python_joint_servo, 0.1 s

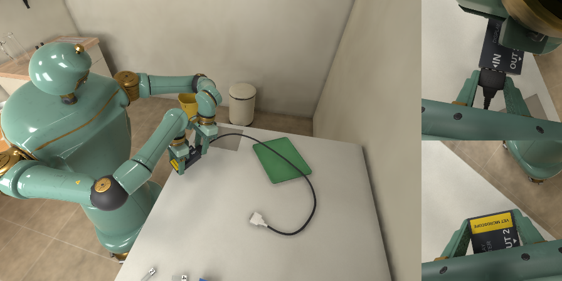R joints 107 -10 -85 83 -141 136 160, 450 86 66, -6 -20 -98, -88 47 -4, 65. L joints 91 47 -58 110 -127 125 80, 510 181 99, -10 -27 -96, -88 48 -4, 39. Torso joints 134. Camera 837 -285 718, -36 60 -72, 89 45 -7
right.servo_j([1.861, -0.169, -1.475, 1.446, -2.461, 2.372, 2.797])
right.gripper.move(0.065)
left.servo_j([1.584, 0.818, -1.005, 1.926, -2.212, 2.181, 1.390])
left.gripper.move(0.039)
torso.move(0.134)

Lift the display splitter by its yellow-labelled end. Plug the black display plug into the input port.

right.servo_j([1.863, -0.173, -1.470, 1.442, -2.464, 2.364, 2.794])
right.gripper.move(0.055)
left.servo_j([1.597, 0.827, -1.013, 1.909, -2.206, 2.187, 1.359])
left.gripper.move(0.029)
